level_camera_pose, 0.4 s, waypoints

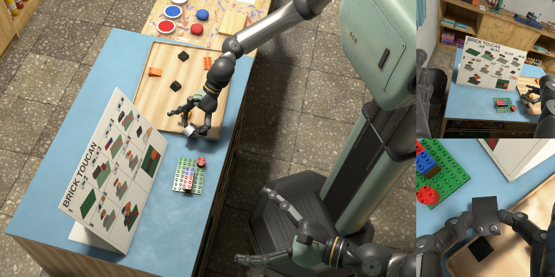R -34 1313 872, -43 79 -43, -71 0 70, 25, tips 0 -22 144, 23 86 142, 0 20 146, -23 87 141. L 117 900 354, -88 25 41, 35 -26 90, 126, tips 0 76 145, 23 -74 147, 0 -74 147, -23 -74 147. Base. Camera 2166, 2 85 53, 100 -2 0
R492828468457579457429500570025t500500500i500500500m500500500r500500500 L529725338412525541535474590126t500500500i500500500m500500500r500500500 B500500500

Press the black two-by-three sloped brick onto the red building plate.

R491827437480581445406500534010t500520492i500503498m500469486 L529725338412524541535474590126
